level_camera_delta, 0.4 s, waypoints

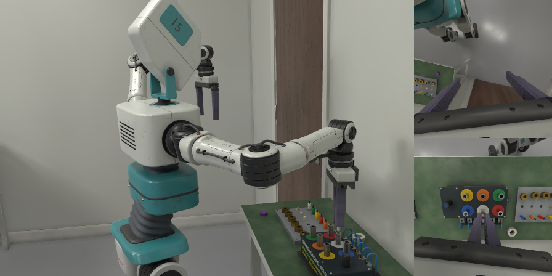R 343 513 1074, 0 100 0, 5 0 100, 8. L -12 309 1732, 0 100 0, -46 0 89, 128. Base. Camera 652, -1 23 97, 100 5 0

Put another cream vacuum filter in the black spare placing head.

R500503501500500500498 L500500500 B500500500
